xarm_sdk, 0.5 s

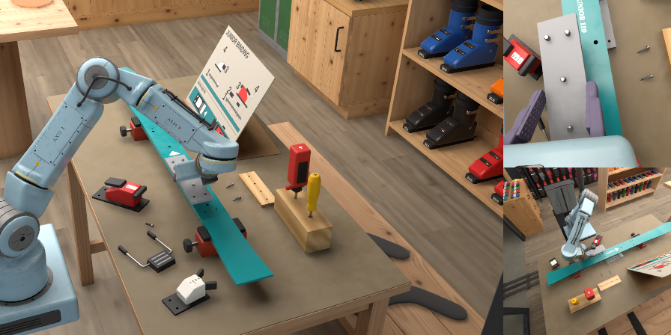R 537 7 127, 0 71 -70, 100 0 1, 55. Base. Camera 36 -1313 1069, 37 75 -55, 91 -41 5
arm.set_servo_cartesian([537.4, 7.0, 127.3, 179.5, -45.2, 90.6])
arm.set_gripper_position(647)
base.move(0.0, 0.0, 0.0)

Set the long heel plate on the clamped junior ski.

arm.set_servo_cartesian([566.9, 3.9, 97.9, 179.4, -45.2, 90.2])
arm.set_gripper_position(540)
base.move(0.0, 0.1, 0.0)
